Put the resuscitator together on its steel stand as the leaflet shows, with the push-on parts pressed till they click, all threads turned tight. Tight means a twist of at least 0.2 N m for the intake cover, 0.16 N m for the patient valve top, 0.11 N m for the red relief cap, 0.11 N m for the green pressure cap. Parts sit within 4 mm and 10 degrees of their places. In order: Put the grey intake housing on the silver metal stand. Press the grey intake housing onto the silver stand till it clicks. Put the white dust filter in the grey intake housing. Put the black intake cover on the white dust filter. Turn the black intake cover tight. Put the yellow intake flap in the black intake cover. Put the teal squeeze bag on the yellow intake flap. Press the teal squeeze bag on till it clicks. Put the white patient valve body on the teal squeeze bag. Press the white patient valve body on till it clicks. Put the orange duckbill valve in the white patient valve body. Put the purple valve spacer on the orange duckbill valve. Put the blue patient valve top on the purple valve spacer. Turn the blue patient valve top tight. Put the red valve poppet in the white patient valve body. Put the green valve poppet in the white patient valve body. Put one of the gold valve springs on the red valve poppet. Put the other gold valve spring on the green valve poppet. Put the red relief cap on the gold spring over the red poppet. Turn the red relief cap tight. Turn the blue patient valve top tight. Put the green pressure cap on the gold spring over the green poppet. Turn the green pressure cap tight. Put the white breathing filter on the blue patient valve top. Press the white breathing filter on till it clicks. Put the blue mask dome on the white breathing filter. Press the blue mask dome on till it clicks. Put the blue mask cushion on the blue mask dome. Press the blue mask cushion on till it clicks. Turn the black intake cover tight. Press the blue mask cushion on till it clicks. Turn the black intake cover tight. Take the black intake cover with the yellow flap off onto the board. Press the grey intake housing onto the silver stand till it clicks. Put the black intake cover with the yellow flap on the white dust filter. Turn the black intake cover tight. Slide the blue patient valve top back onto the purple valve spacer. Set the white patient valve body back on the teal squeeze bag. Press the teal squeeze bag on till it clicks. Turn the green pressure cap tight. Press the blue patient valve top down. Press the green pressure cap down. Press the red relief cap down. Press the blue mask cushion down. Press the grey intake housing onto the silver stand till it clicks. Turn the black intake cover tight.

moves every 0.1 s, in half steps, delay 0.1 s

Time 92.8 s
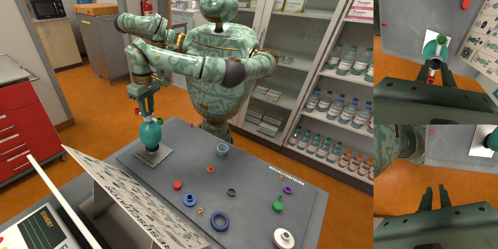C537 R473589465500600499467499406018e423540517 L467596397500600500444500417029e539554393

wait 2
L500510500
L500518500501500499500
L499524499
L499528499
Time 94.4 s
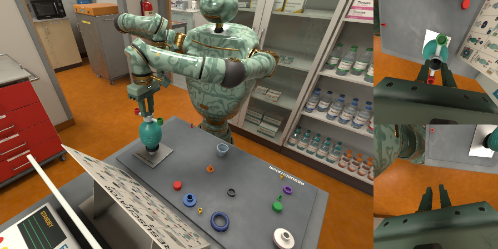C537 R473589465500600499467499406018e423540517 L467597397500600500444500417029e539554393

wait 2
L500498500
L500482500500496500500
L504466499500492500500
L529456492500484500500
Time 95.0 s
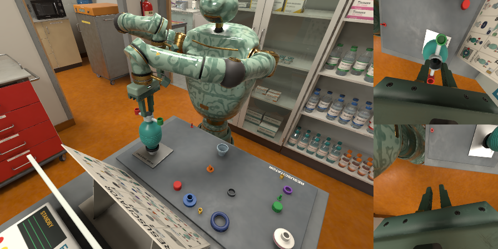C537 R473589465500600499467499406018e423540517 L467594397500600500445500416029e539552394

L554460482500476500500
L581484473500472500500
L597512466500470500500
L606528463501468499500
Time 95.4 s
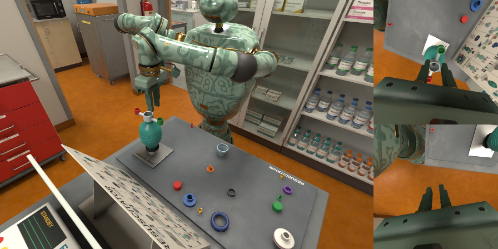C537 R473589465500600499467499406018e423540517 L479589393499600500460500408029e554548385

L609530463501466499500
L607530465501466499500
L607530465500468500500
L609532463501468499500
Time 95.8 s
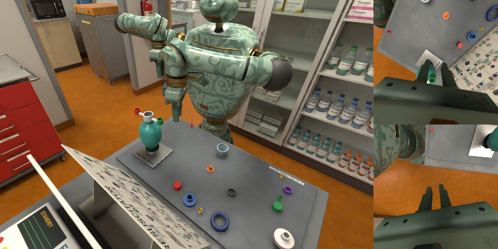C537 R473589465500600499467499406018e423540517 L501595385499600500483500402029e576550377

L607536465501468499500
L599548467500466497500
L589564471499466499500
L563584479500468500500
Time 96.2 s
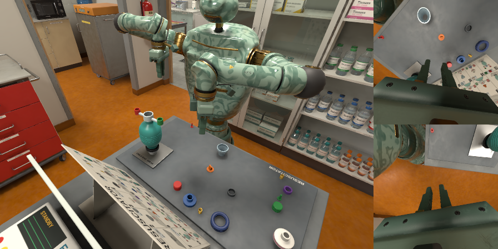C537 R473589465500600499467499406018e423540517 L522604377499600500506500400029e597556375

L539600488501468499500
L517608495500470497500
L504606499499470499500
L501592501500474500500
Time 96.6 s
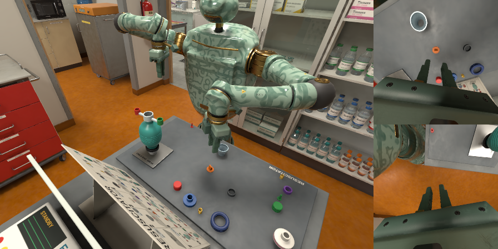C537 R473589465500600499467499406018e423540517 L529625375500600500529500404029e601566375

L501574501499478501500
L501554501499488501500
L501536501500494500500
L500518500
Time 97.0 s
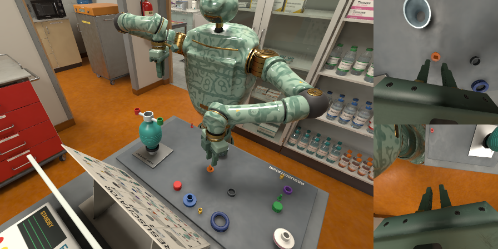C537 R473589465499600499467499406018e423540517 L529640375500600500541500409029e601572375

hold
hold
hold
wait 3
L501510501499500501500
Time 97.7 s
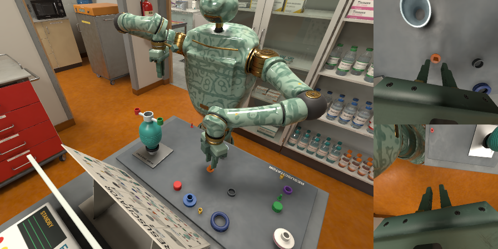C537 R473589465500600499467499406018e423540517 L529641375500600500542500409029e600572375

L503520503
L503522503
L501516501
L499508501
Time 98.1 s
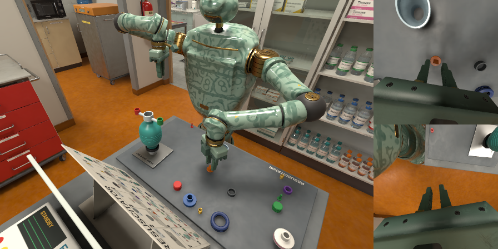C537 R473589465500600499467499406018e423540517 L529645375499600500542500409029e601574375

hold
hold
hold
L501500501500500500484
hold
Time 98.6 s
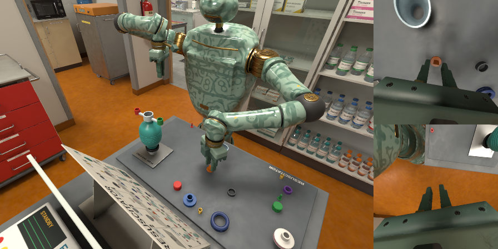C537 R473589465500600499467499406018e423540517 L529645375499600500542500409017e600575375

hold
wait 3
L500490500
L500474500
L500452500500496500500
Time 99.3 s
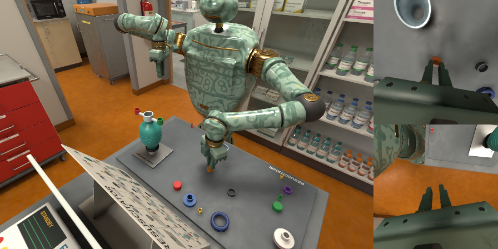C537 R473589465500600499467499406018e423540517 L529644375499600500542500409014e601574375

L501432501500492500500
L500414500500488500500
L499400501500484500500
L493392504500484500500
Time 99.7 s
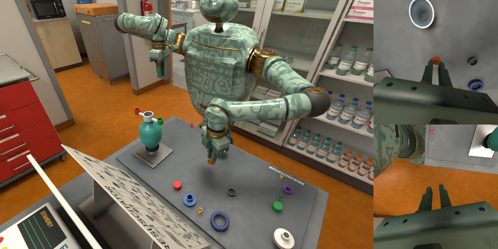C537 R473589465500600499467499406018e423540517 L529629375499600500548500412014e602565375

L480392508500484500500
L461402514501484499500
L440416521503484500500
L426430526500484500500
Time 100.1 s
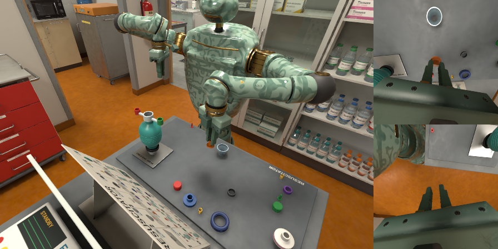C537 R473589465499600499467499406018e423540517 L523608377499600500558500418014e595553375

L414442532500484500500
L409450534500484500500
L407454533500484500500
L407456533500486500500
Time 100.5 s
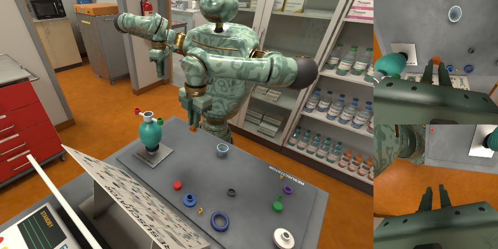C537 R473589465499600500467499406018e423540517 L506596384500600500567500426014e576544379

L407454533501486501500
L407454533500484503500
L407454533500484503500
L409460534500484500500
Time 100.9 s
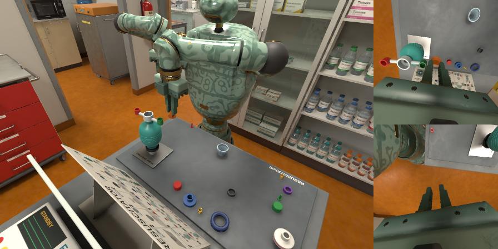C537 R473589465499600500467499406018e423540517 L486587391500600500575500434014e556537388

L411468531500486500500
L426492526499486501500
L453524517499488501500
L477544508500492503500
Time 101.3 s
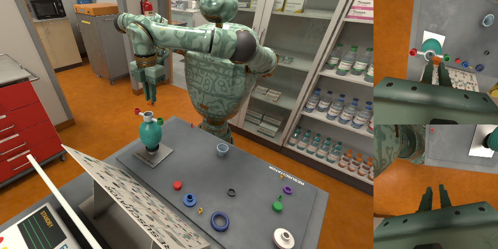C537 R473589465499600499467499406018e423540517 L469583397500600500581500442014e541537399

L493540501
L499524499
L501510499500500500500
L501502501
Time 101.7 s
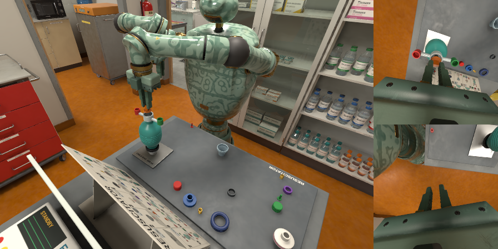C537 R473589465500600499467499406018e423540517 L467590397499600500583501444014e540540397

hold
hold
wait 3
L501506499
L503514497499500499500
